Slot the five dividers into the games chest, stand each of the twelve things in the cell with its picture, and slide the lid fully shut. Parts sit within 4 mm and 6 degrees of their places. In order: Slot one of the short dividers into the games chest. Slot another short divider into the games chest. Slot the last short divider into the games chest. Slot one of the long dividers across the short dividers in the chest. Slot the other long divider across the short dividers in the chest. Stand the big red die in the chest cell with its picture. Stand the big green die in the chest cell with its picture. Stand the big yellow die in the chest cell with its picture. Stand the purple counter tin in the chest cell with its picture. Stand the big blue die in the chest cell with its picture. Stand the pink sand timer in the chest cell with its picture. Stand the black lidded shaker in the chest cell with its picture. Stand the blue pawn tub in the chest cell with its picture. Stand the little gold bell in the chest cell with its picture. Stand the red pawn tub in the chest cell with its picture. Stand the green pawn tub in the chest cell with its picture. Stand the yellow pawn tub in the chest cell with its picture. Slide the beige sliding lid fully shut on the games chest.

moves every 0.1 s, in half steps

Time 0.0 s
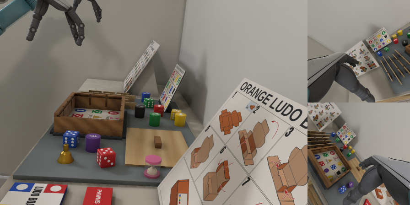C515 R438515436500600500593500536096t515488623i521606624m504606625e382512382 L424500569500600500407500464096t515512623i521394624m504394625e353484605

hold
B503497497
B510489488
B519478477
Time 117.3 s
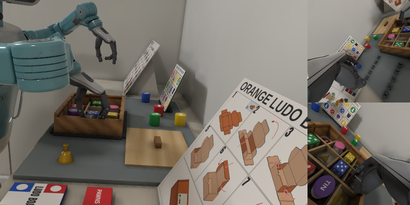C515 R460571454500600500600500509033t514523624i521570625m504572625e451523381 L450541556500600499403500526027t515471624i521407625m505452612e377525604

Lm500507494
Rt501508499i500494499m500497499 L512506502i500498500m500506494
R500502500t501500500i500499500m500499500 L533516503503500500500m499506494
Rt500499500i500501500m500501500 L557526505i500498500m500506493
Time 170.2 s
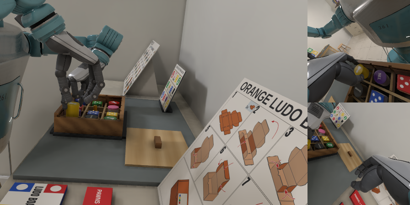C515 R464541397500600500591500542021t515529624i521565625m504565625e401525336 L449563458500600500555500584009t515457622i521406625m505460564e446527543

hold
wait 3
L497510500500498500500
L494518501500496500500
L496524502
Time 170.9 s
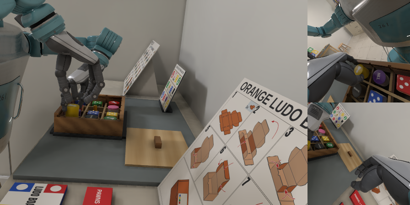C515 R464541397500600500591500542021t515529624i521565625m504565625e401525336 L449565458500600500553500585009t515457622i521406625m505460564e446528544

L499526502
L500524500
L498518499
L498514499
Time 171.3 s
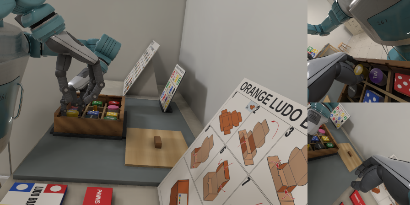C515 R464541397500600500591500542021t515529624i521565625m504565625e401525336 L449570458500600500553500585009t515457622i521406625m505460564e446530544

L498510499
hold
hold
L500500500
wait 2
Lt502505500i500498500
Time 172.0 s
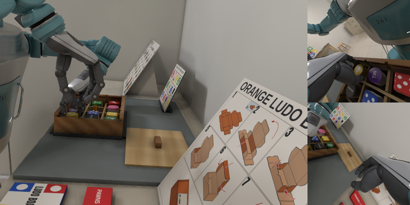C515 R464540397500600500591500542021t515529624i521565625m504565625e401525336 L448571458500600500553500585009t515457622i521406625m505460564e446531544

Lt504504500
Lt505504499
Lt501503500i500498500
Lt498501500
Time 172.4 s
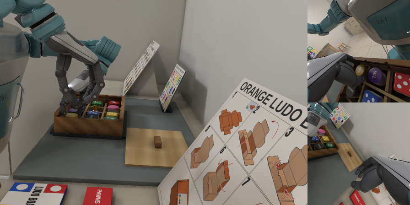C515 R464541397500600500591500542021t515529624i521565625m504565625e401525336 L448571458500600500553500585014t519461622i521404625m505460564e446531544

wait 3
Lt499499500
hold
Li500501500
hold
hold
R519510518500484500500t500494500i500505500m500506500 L500494500
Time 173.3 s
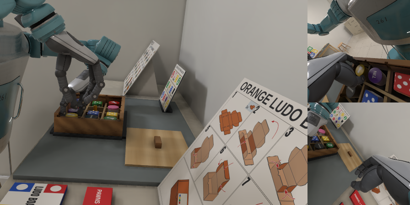C515 R464540397500600500591500542021t515529624i521565625m504565625e401525336 L448571458500600500553500585014t516461622i521404625m505460564e446531544

R543522536500468500500t500489500i500511500m500511500 L502486501i500499500
R565534554500454500500t500484500i500516500m500516500e564488523 L503482502
R576540565500446500500t500482500i500518500m500517500e576488533 L505480507t500501501
R581542572501442498500t500483500i500516500m500516500 L506470512500496500500t499504502
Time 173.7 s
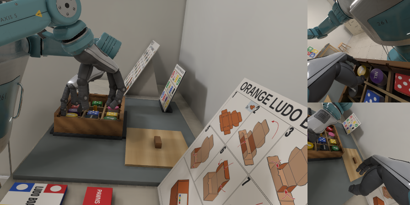C515 R476546407500600499574500567052t515514625i521581625m504581626e413523341 L449568458500600500553500585014t516461622i521403626m505460564e445529544

R581544572501440498500 L505460522500490500500t499505502
R582544570500440500500 L502460552502472501500e483472563
R582542570500442500500 L501462585500454500500t500503501e464468607
R578542569501444498500 L501468605500444500500e446474626
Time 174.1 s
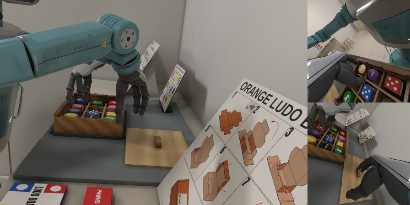C515 R493556421499600500540501592074t515502625i521591625m504591625e433525355 L450560468500600500536500593019t515466624i521403625m505460564e441524557

R575540567501446498500 L501472608500442500500e434478619
R572542560500448497500 L501476608500440500500t500501500e422480611
R568542556500452497500 L503476609499440502500e414484602
R550540543500464497500 L501476611500440503500e408490593
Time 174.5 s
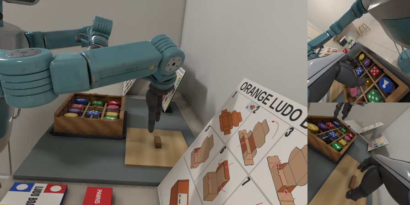C515 R508564435500600500503500600074t515502625i521591625m504591625e450528377 L450554491500600500494500600021t515467624i521403625m505460564e425520581

R533536529498476499500 L503478609502440501500e405494581
R518526512498488499500 L501476608503438500500e402494568
R506518502 L501476608500438500500e401498557
L500476610500440500500
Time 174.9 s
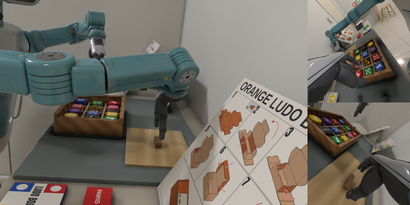C515 R512570439500600500491500600074t515502625i521591625m504591625e454530388 L450549514500600500451500587021t515467624i521403625m505460564e405519596

L503478609502440501500
R502500501 L503478609502440501500
L501478608502440501500
L501478608503442500500
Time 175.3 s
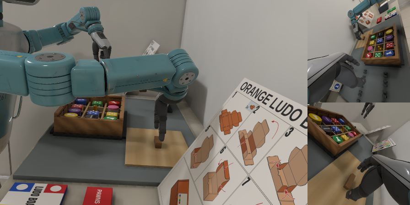C515 R512571439500600500491500600074t515502625i521591625m504591625e454530387 L450545537500600499419500558021t515467624i521403625m505460564e387522603

L502478604503444500500
L502482584500454500500
L501488557500468500500
L500494528502484501500
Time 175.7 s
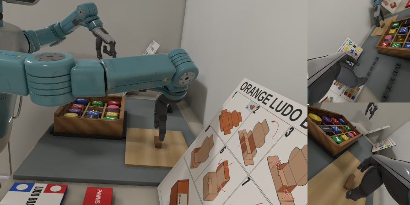C515 R512571439500600500492500600074t515502625i521591625m504591625e454530387 L451541555500600499404500528021t515467624i521403625m505460564e378524604

L500496510503494500500
hold
L501500498
hold
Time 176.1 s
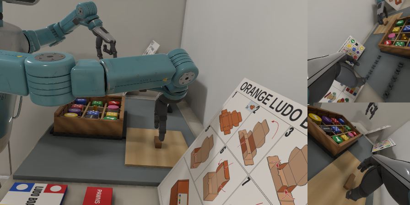C515 R512571438500600500492500600074t515502625i521591625m504591625e454530387 L451540556500600500403500526021t515467624i521403625m505460564e378524604

Lt504498500i501497499m500500501
Lt527488497i502486496m500503515
Lt545470484i503473489m499480552
Lt545454469i504464479m499425558
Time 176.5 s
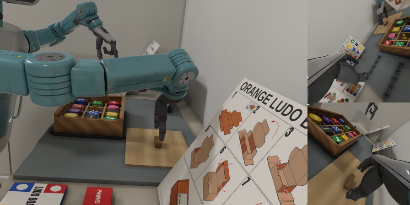C515 R512571438500600500492500600074t515502625i521591625m504591625e454530387 L451540556500600500403500526016t541457622i523390621m505463584e378524604

Lt521446458i504468477m499388523
Lt497455463m500406488
Lt489472476i502491491
Lt494489489i499501501m500489490
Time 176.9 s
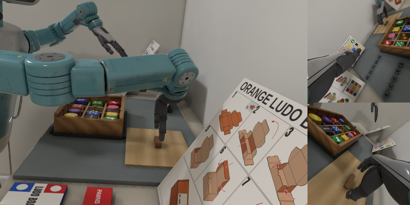C515 R512571438500600500492500600074t515502625i521591625m504591625e454530387 L451540556500600500403500526031t561400577i527358599m504351607e378524604

Lt498504503i493523519m499518512
Lt495521512i490555529m499567519
Lt484535514i492580523m501598488
Lt472545504i497571508m502581459
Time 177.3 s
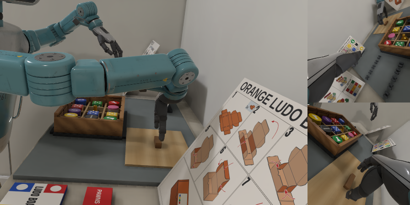C515 R512571438500600500492500600074t515502625i521591625m504591625e454530387 L451540556500600500403500526000t552415587i517408627m503415623e378524604

Lt470539497m503541452
Lt478526493
Lt488513496
Lt494503496i500502499m500501497
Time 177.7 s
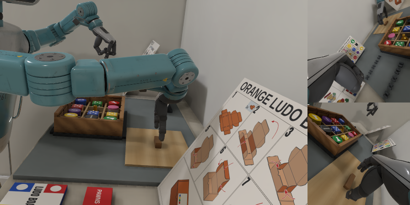C515 R512571438500600500492500600074t515502625i521591625m504591625e454530387 L451540556500600500403500526000t523455583i517450625m506456576e378524604

L498504486500498500500t499501498
L497510462500496500500t499500498
L495516435500494500500t499500498
Re500502500 L496520412500492500500e553474488
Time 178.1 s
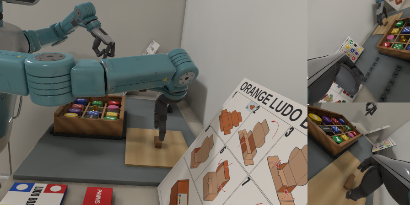C515 R512571439500600500492500600074t515502625i521591625m504591625e454530387 L450542549500600500403500523000t521457581i518454624m506457574e382523604

L496522399500490500500i500498501
L499520395500488500500i500498501
L505518394497488500500
L509516392497488500500e607456442
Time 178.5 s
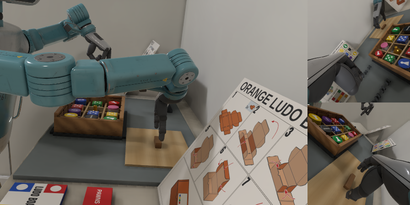C515 R512571438500600500492500600074t515502625i521591625m504591625e454531387 L450547527500600501401500516000t521456580i518453624m506457574e400515598

L506518390498490499500e609454423
L499522389500490500500e605456412
L489530392500488500500e600462400
L480534397498488499500e587468393
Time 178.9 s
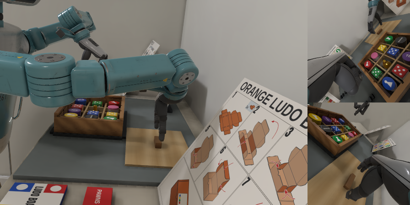C515 R512571438500600500492500600074t515502625i521591625m504591625e454531387 L450551504499600501400499508000t521456580i518452624m506457574e422506580

L476534399498490499500e575472389
L480530400497490500500
L488528399499488502500
L493526403500490500500
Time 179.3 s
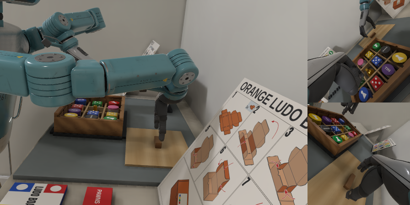C515 R512571438500600500492500600074t515502625i521591625m504591625e454531387 L446558483499600500400499500000t521456580i518452624m506457574e436502555

L493526405498490499500
L494528408498490499500
L495526422500492500500
L496522443500496500500
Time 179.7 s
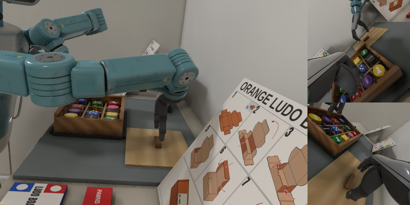C515 R512571438500600500492500600074t515502625i521591625m504591625e454531387 L445563465500600501400500493000t521456580i518452624m506457574e442503532

L498518468498498499500
L498514486e501502486
L500510497e498496496
Le499496502
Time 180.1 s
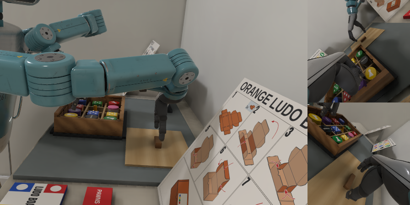C515 R512571438500600500492500600074t515502625i521591625m504591625e454530387 L445567460500600500400500492000t521456580i518452624m506457574e442504526

L500502500
hold
hold
hold
L502504504
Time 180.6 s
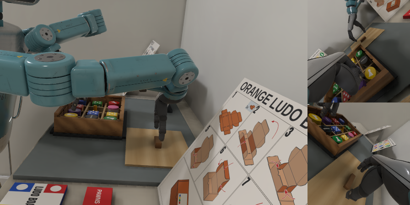C515 R512571439500600500492500600074t515502625i521591625m504591625e454530387 L445567460500600500400500492000t521456580i518452624m506457574e442504526

L502508507500498500500
L502514507
L500516503
L500518500
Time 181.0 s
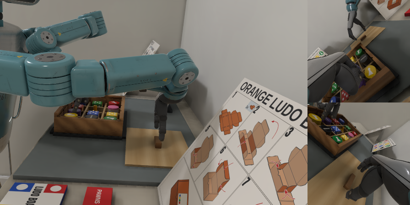C515 R512571438500600500492500600074t515502625i521591625m504591625e454530387 L445570461500600500400500491000t521456580i518452624m506457574e442505527

L500516500
L501510498
L500504497
L498502496
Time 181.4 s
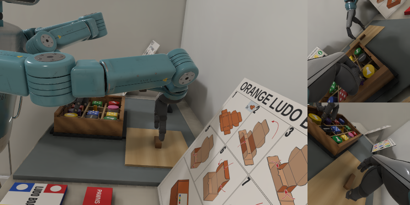C515 R512571438500600500492500600074t515502625i521591625m504591625e454530387 L445571461500600500400500491000t521456580i518452624m506457574e443506526

L499502494
L501500493
L499500494i499499500
L500500497
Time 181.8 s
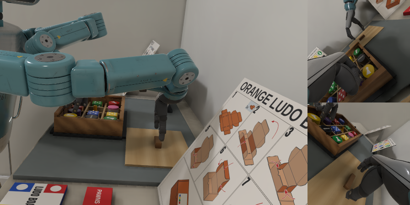C515 R512571438500600500492500600074t515502625i521591625m504591625e454530387 L445572460500600500400500491000t521456580i517453624m506457574e443507525

hold
L502498501
L500494503i500498501
L500488503
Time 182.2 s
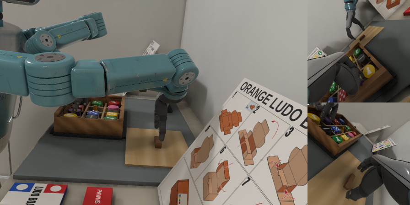C515 R512571438500600500492500600074t515502625i521591625m504591625e454530387 L445571460500600500400500491000t521456580i517453624m506457574e443506525

L500484503
L500482500
L500484500
L500490500
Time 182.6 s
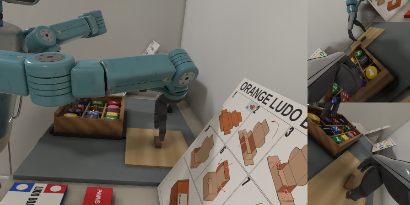C515 R512571438500600500492500600074t515502625i521591625m504591625e454530387 L445567460500600500400500491000t521456580i518452625m506457574e442505526

hold
hold
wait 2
L502484517500502500500
L503468538500504500500
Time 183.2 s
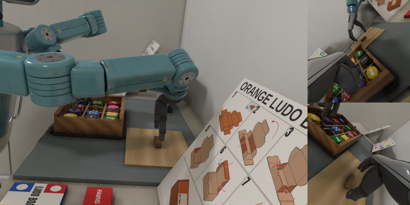C515 R512571438500600500492500600074t515502625i521591625m504591625e454530387 L445566461500600500400500491000t521456580i518452625m506457574e442504528

L505464568500508500500
L505468591500510500500
L506472602502510501500e473492624
L508472603502510501500e458500627
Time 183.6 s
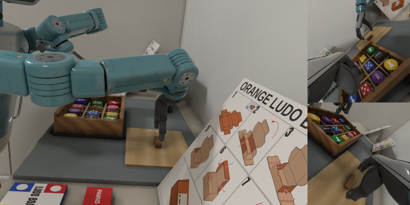C515 R512571439500600500492500600074t515502625i521591625m504591625e454530387 L446559479500600500400500498000t521456580i518452625m506457574e438502549

L510472600500510500500e449508628
L514472601500510500500e439518622
L520468600502512501500e428524619
L522466601502512501500e417526608
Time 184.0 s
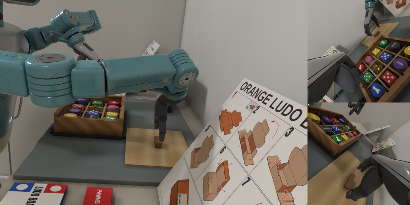C515 R513571438500600500492500600074t515502625i521591625m504591625e454531387 L449553499500600500400500506000t521456580i518452625m506457574e426505575

L516468605502510501500e409532602
L510474610500510500500e397540594
L500480610500512500500e391542579
L490486609500512500500
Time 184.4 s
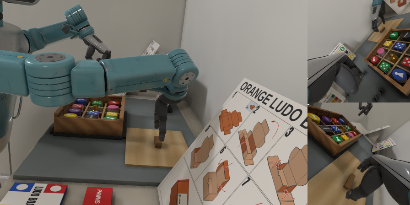C515 R512571439500600500492500600074t515502625i521591625m504591625e454531387 L451547522500600499401500514000t521456580i518452625m506457574e405513595

L491484605502510501500
L496480604502510501500
L503478602503512500500
L505478596501510498500
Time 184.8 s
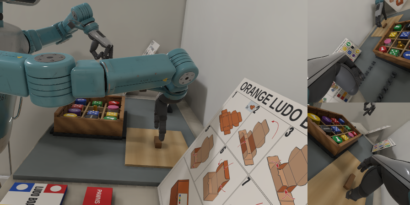C515 R512571438500600500492500600074t515502625i521591625m504591625e454531387 L450543544500600499402500522000t521456580i518452625m506457574e385522603

L505482578500508500500
L503488554502506501500
L503496528
hold
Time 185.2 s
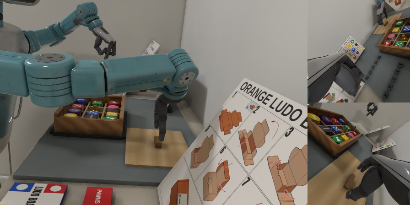C515 R512571438500600500492500600074t515502625i521591625m504591625e454531387 L451541556500600500403500526000t521456580i518452625m506457574e378524604

L500500500
hold
hold
R500516500t500505500i500494500m500495500
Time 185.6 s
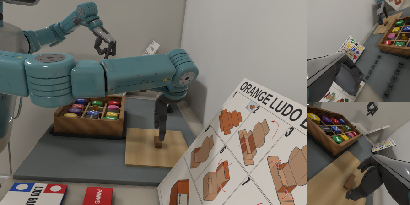C515 R512571438500600500492500600074t515502625i521591625m504591625e454531387 L451541556499600500403499526000t521456580i518452625m506457574e378524604

R498532499502500501500t500511500i500488500m500489500
R500538497t500511500i500488500m500488500e498514496 L500500500
R501532498t500511500i500488500m500488500
R500518500t500510500i500495500m500495500
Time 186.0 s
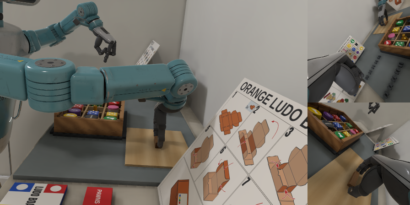C515 R512577438500600500492500600050t515513625i521578625m504579626e454533387 L451541556500600500403500526000t521456580i518452625m506457574e378524604

Rt500502500i500499500m500495500
R500502500t500504499i500496499m500498499
Rt501516497i500487498m500494498
Rt502529493i500479495m500491497
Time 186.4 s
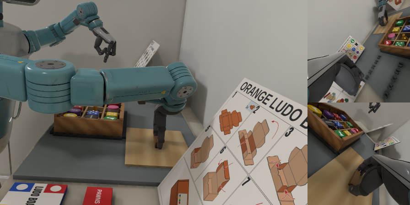C515 R512578438500600500492500600043t515516624i521576625m504573624e454534387 L451541556500600500403500526000t521456580i518452625m506457574e378524604

Rt503532492i499478495m500491498
Rt503532491i499475494m501492498
Rt502529492i499477495m501497500
Rt502524494i499480496m500501501
Rt501518496i499483497m500503502
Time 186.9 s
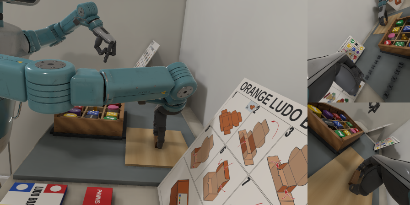C515 R512578438499600501492499600039t515519624i521578626m504567624e454534387 L451541556500600500403500526000t521456580i518452625m506457574e378524604

Rt501513498i500485498m500504502
Rt500509499i500488499m500505502
Rt500506499i500490499m500505501
R498502499m500503500
Rm500500499
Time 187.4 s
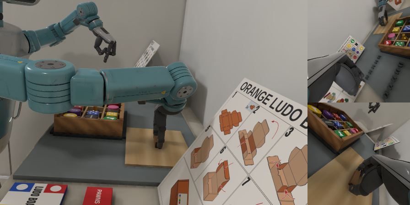C515 R512578438500600501492499600043t515517624i521577626m504572625e454534387 L451541556500600500403500526000t521456580i518452625m506457574e378524604

Rt500508499m501498499
hold
Rm501498500
Rm500498500
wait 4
R500480500
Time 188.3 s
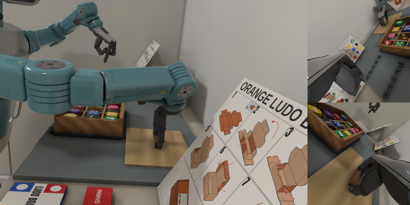C515 R512578438500600500492499600042t515516624i521577626m504570625e454534386 L451541556500600500403500526000t521456580i518452625m506457574e378524604

R500456500
R499426502
R499410502
R494406498t501509499
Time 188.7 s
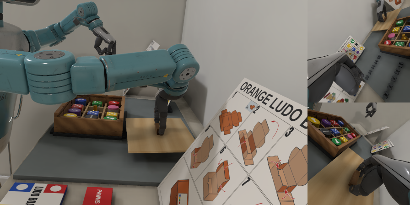C515 R512565438500600500492500600041t514517624i522577626m504569625e454528388 L451541556500600500403500526000t521456580i518452625m506457574e378524604

R485412490t502508499e492454491
R460440476e479472450
R436470462t503508499e464494413
R420492452e454508400
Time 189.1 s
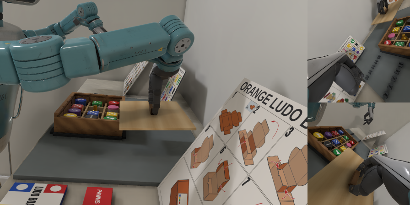C515 R505553434500600500492500600041t515516624i522577626m504569625e450522378 L451541556500600500403500526000t521456580i518452625m506457574e378524604

R419498451499502502500e447510406
R418498453e445510415
R418500453500502503500e441510423
R419502451e438510427
